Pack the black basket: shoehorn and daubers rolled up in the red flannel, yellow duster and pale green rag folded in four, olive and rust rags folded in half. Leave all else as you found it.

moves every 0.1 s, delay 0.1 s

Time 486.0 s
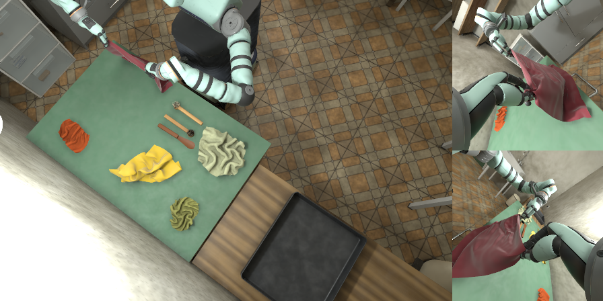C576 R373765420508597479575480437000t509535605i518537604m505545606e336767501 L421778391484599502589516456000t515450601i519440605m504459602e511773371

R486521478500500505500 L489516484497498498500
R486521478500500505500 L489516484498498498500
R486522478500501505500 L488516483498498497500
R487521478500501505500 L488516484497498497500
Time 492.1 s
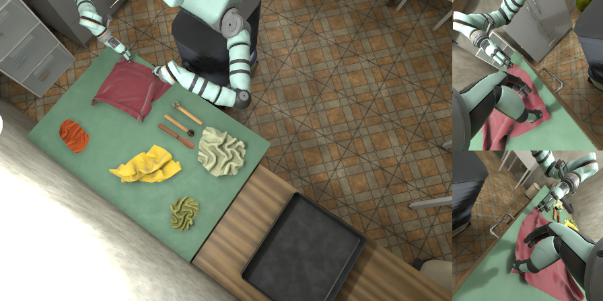C576 R379804434500600500578500437040t513513604i518566605m503566605e335780512 L426804404500600500582500443040t513487604i518434605m503434605e510783371

hold
hold
hold
R501505501 L501506500
R501512501 L502513499
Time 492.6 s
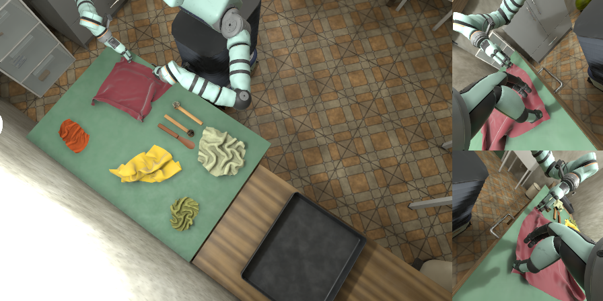C576 R379805434500600500578500437040t513513604i518566605m503566605e335781512 L426805404500600500582500442040t513487604i518434605m503434605e510784371

R500514501 L502513499
R500510501 L501510499
R501505501 L501505500
hold
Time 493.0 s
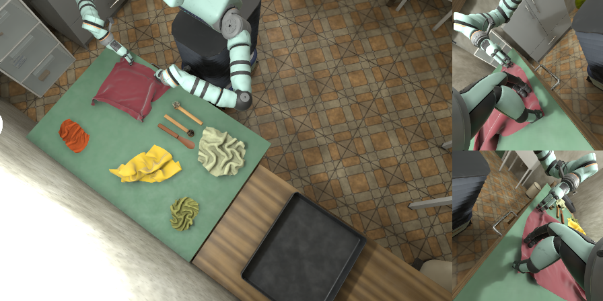C576 R379810434500600500578500437040t513513604i518566605m503566605e336784513 L426810404500600500582500442040t513487604i518434605m503435605e511787372

hold
R500500500i500500501
Rt500503500i500498500m500498500 Lt500497500i500502500m500502500
R499500501t500505500i500495500m500495500 L502501500t500495500i500505500m500505500
R498500502 L503501499
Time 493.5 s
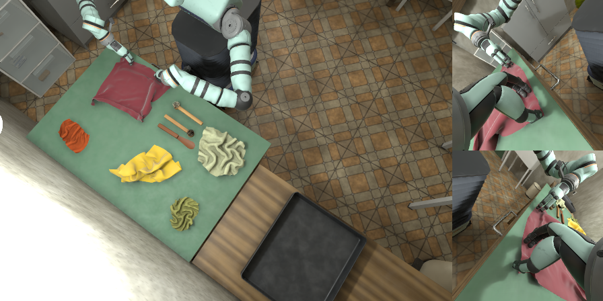C576 R379810434500600499578499437039t513514604i518565605m503565605e336784513 L426810404500600500582500442039t512487604i518435605m503435605e512787372

R498500503t500505500m500495500 L503501498
R497500503t500504500i500495500m500495500 L503501498t501496500i500504500m500505500
Rt500504500i500499500m500495500 L503501498t500496500i500504500
R498500502t500504500i500499500m500495500 L504501498m501500500
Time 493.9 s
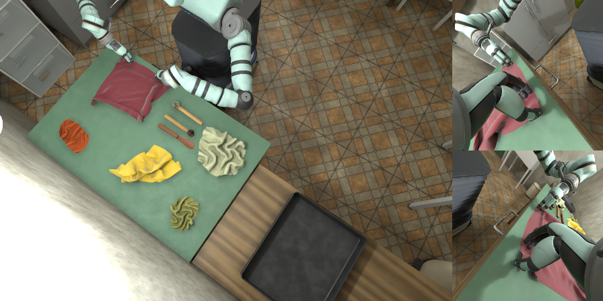C576 R378810435500600499578499437031t513518605i518566606m503559605e335783514 L427810403500600500582500442032t512483604i518439605m503437605e513787372

R497501503t500504500m500495500 L504501498t500496500i500504500
R497500503t500504500i500499500m500495500 L504501498t500496500i500504500
R497500503t500504500i500500499m500495500 L504501498t500497500i500504500m500501500
Rt500503500i500501500m500495500 L504501498t500497500i500504500m500501500
